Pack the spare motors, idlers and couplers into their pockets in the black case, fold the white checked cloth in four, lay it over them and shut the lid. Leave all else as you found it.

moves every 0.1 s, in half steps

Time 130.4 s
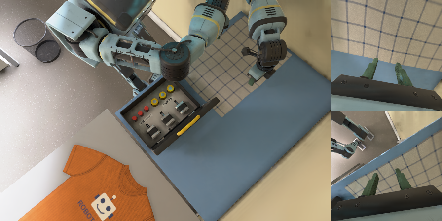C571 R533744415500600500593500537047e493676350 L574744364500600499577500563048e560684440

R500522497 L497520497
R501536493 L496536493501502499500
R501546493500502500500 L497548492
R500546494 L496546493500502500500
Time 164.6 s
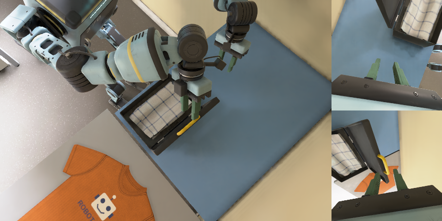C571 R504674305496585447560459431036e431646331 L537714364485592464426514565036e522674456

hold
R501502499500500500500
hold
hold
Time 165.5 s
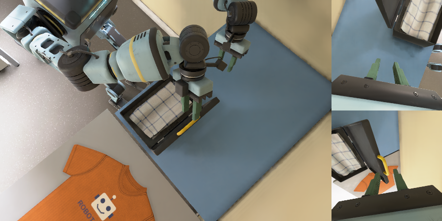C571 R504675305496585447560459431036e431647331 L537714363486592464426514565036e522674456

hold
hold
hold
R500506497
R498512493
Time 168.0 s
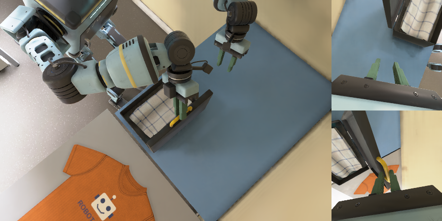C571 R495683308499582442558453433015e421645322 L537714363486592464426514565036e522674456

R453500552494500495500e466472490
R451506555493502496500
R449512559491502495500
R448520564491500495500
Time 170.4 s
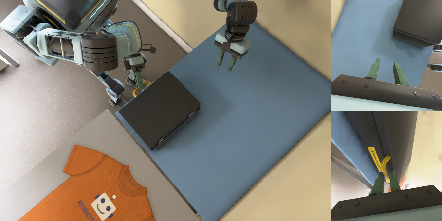C571 R455736354515556418540421453015e442650346 L537714363486592464426514565036e522675456

hold
R499500501500500500500
hold
R500500500500500500513
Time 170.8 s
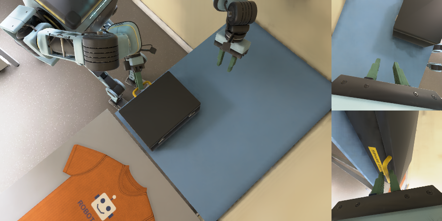C571 R455737354515556418540421453015e442650346 L537714363486592464426514565036e522674456

R500498500
R500496500
R500492506
R498490514
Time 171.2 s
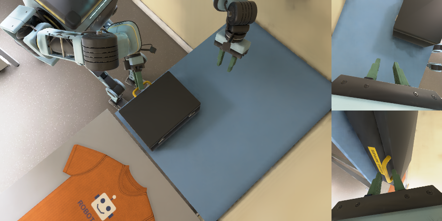C571 R455736354515556418540421453028e442649346 L537714363486592464426514565036e522674456

R496482524
R497472533501500501500
R504460537506500505500
R510452539510500510500
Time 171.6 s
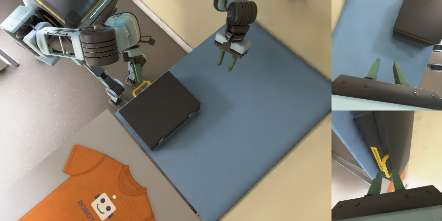C571 R455731360514557419541422452028e442646348 L537714363486592464426514565036e522674456

R517444538515500514500
R521440539520500516500
R524438539520500516500
R521442536517500516500
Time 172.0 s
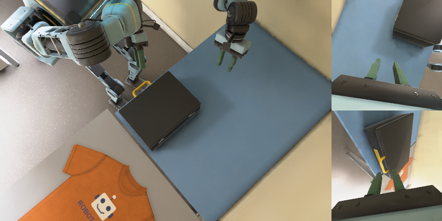C571 R459716370506570428550436442028e437639346 L537714363486592464426514565036e522674456

R516456526515500514500
R512472517509500508500
R506486508504500504500
hold
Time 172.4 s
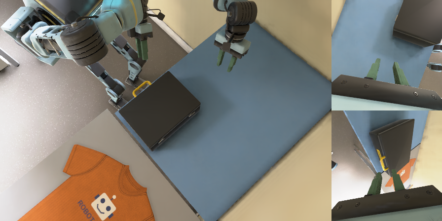C571 R462709374501575434554444437028e435637345 L537714363486592464426514565036e522674456

hold
hold
hold
hold
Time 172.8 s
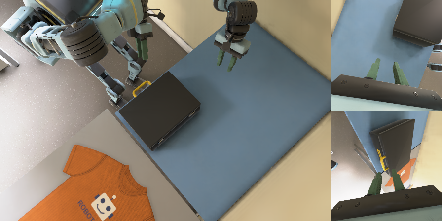C571 R462709374501575434554444437028e435638345 L537714363486592464426514565036e522674456

hold
hold
hold
hold
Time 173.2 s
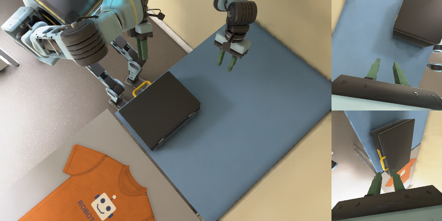C571 R462709374501575434554444437028e435638345 L537714363486592464426514565036e522674456

done
